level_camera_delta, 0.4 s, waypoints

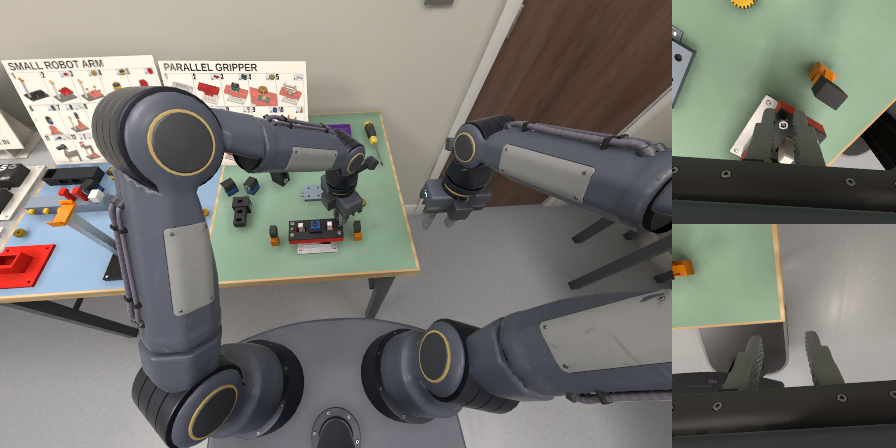R 221 498 313, 0 100 0, 100 0 8, 40. L 11 590 389, 0 100 0, 54 0 -84, 16. Base. Head -4 58. Camera 670, 0 85 53, 100 0 0

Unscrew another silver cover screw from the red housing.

R500500500 L500500499500496500490 B500500500
